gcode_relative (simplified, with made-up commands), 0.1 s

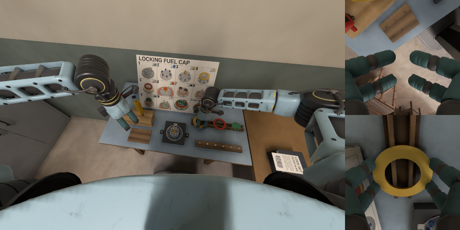R 431 -161 23, 0 0 -100, -99 15 0, 67, tips 19 -42 131, 19 42 131, -19 41 132, -19 -40 131. L 334 180 225, 0 0 -100, -71 -71 0, 15, tips 19 16 109, 19 -16 109, -19 -15 109, -19 16 109. Base. Head 0 60. Camera 120 0 635, 50 0 -87, 0 -100 0

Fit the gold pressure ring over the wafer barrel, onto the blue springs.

T1 G91 G1 X0.0 Y0.1 Z1.1 A0.0 B0.0 C0.0 S50.5
T1 M100 (index) 0.0 0.9 0.0
T1 M100 (ring) 0.0 -1.0 0.0
